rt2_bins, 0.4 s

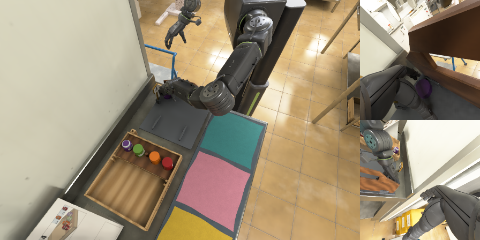R 378 -29 222, 0 0 -100, 92 39 0, 81, tips 13 -10 103, 18 89 104, 3 90 105, -11 90 102, -24 88 86. L 442 158 30, -6 -4 -100, -64 77 0, 81, tips 12 11 103, 20 -89 104, 6 -89 105, -9 -34 55, -18 -33 50. Base. Camera 381 839 857, 0 -53 -85, -100 5 -3

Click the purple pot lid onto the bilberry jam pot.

0 128 128 128 128 128 128 0 128 128 128 128 128 128 128 128 128 128 128 128 128 128 128 128 128 124 128 128 128 0 128 128 128 128 128 128 128 128 128 128 128 128 128 128 128 128 128 128
